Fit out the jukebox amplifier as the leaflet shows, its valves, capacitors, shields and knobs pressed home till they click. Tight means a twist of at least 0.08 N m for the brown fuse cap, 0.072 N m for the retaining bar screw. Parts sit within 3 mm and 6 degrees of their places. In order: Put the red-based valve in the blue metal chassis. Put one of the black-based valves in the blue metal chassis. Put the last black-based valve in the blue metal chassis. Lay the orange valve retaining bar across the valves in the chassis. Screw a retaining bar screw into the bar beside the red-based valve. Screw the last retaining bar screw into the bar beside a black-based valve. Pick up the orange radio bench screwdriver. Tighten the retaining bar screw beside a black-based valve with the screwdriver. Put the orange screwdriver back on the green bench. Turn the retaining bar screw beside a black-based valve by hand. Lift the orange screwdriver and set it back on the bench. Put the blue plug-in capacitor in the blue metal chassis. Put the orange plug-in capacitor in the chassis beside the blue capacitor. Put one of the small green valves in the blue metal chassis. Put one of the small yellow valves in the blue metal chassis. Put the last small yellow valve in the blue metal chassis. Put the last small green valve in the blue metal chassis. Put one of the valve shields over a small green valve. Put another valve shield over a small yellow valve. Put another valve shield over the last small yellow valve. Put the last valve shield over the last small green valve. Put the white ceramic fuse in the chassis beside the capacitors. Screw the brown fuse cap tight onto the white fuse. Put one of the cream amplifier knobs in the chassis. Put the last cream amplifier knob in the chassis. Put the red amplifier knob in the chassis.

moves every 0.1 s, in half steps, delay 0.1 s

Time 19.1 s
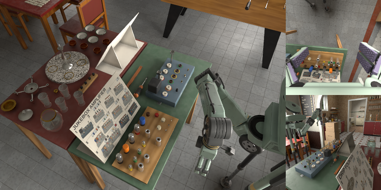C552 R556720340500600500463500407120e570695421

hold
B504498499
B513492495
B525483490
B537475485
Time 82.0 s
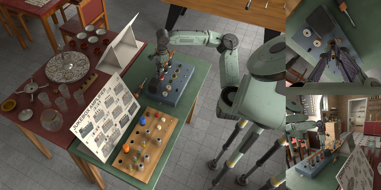C552 R523756500500600500439500580010e612710499

R495500503500382500500
R493500502500382500500e486534513
R494502500500382500500
R494502498500384500500e488516505
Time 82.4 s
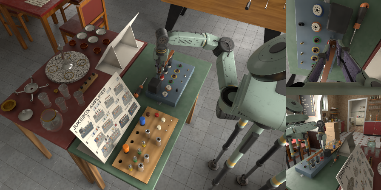C552 R521756500500600500400500502016e609718502

R494502498500382500500e494498500
R494502498502380501500e494500500
R495500496502380501500e496494499
R495500495500382500500e494502500
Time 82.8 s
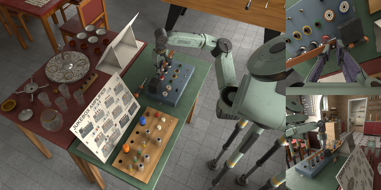C552 R520756500500600500436500423016e608718502

R498500493500380500500e496500501
R500502494500382500500e500500500
R502502494500382500500e500500500
R502500494500382500500e502496499
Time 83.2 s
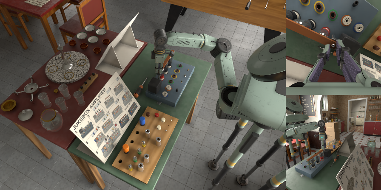C552 R520756499500600500521500402016e607718502

R502500494500382500500e502502501
R504500495500382500500e506498500
R505500497500382500500e506504502
R507500498500382500500e509496498
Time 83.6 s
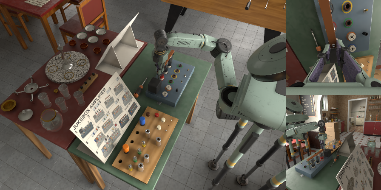C552 R521756498500600500589500455016e608718502

R506502500500382500500e506500500
R506502502500382500500e506502502
R505500504500380500500e506500500
R505500504500380500500e504506501
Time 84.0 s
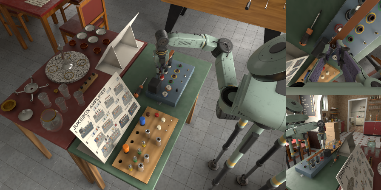C552 R522756497500600500591500542016e609718502

R505500504500400500490e507494498
R502500501500482500500e509474492
R497500497500570500500e506464487
R495500496500610500500e504462487
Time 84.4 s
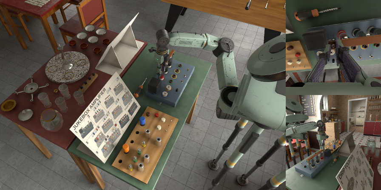C552 R523756498500600500569500572009e611714500

R495500496500618500500
R494500498500620500500e497486495
R494500500500618500500
R493500502500620500500e494502500
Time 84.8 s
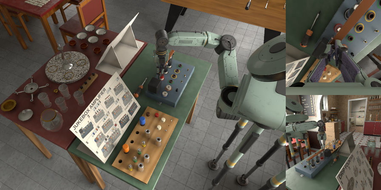C552 R521756497500600500600500492008e610709498

R493500502500618500500
R495500505500620500500e496502501
R495500505500620500500
R496500505500618500500e499504502
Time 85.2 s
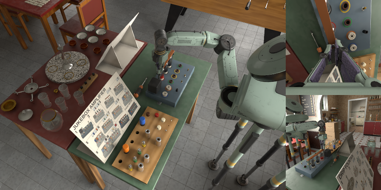C552 R520756498500600500556499417008e609709498

R498500506502618501500
R500500506500620500500e501506502
R500500506500620500500
R503500505500620500500e503506503
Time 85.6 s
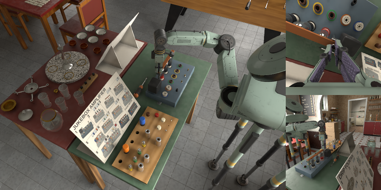C552 R520756499500600499471500404008e609709498

R503500505502620501500
R505500504500616500500e506504502
R506500502500618500500
R506500502500618500500e506504502
